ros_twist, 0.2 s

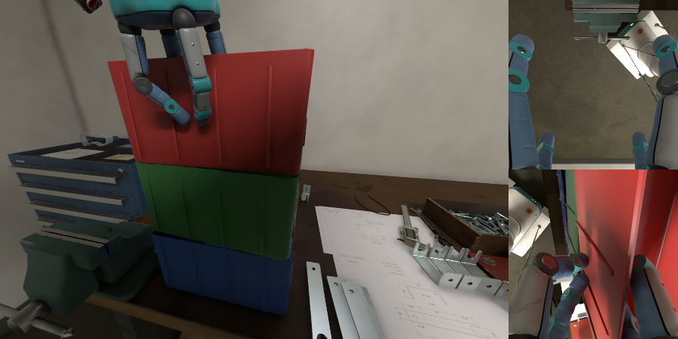R 370 -105 321, 22 -20 -96, -3 -98 20, 16, tips 0 -15 123, 14 0 124, 0 14 123, -15 0 122. L 476 157 357, 0 0 -100, 0 -100 0, 126, tips 0 73 123, 73 0 123, 0 -73 123, -73 0 123. Head -32 20. Camera 155 -49 326, 80 -50 -34, -53 -85 0

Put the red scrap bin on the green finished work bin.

right_twist: {linear: {x: 0.000, y: 0.000, z: 0.000}, angular: {x: 0.00, y: 0.00, z: 0.00}}
right_gripper: {position: 0.022}
right_thumb: {thumb_x: 0.000, thumb_y: 0.000, thumb_z: 0.000}
right_index: {index_x: -0.007, index_y: 0.000, index_z: -0.004}
right_middle: {middle_x: 0.000, middle_y: 0.000, middle_z: 0.000}
right_ring: {ring_x: 0.007, ring_y: 0.000, ring_z: 0.003}
left_twist: {linear: {x: 0.000, y: 0.000, z: 0.000}, angular: {x: 0.00, y: 0.00, z: 0.00}}
left_gripper: {position: 0.126}
left_thumb: {thumb_x: 0.000, thumb_y: 0.000, thumb_z: 0.000}
left_index: {index_x: 0.000, index_y: 0.000, index_z: 0.000}
left_middle: {middle_x: 0.000, middle_y: 0.000, middle_z: 0.000}
left_ring: {ring_x: 0.000, ring_y: 0.000, ring_z: 0.000}
head: {pan: 0.00, tilt: 0.00}
